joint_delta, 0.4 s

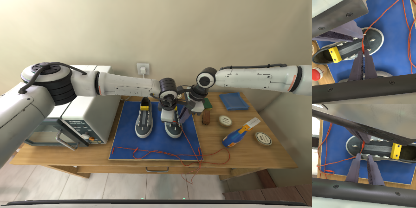R joints 94 37 -112 95 100 -62 -35, 472 -135 123, -3 19 -98, 100 -1 -3, 18. L joints 86 5 -103 86 -103 66 -17, 466 -76 120, 18 -15 -97, -96 19 -20, 5. Torso joints 364. Base. Head 0 49. Camera 148 1 610, 66 0 -75, 0 -100 0

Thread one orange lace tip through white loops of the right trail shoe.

R547456460575369507667500 L428555591379678483342495 B500500500 E500500
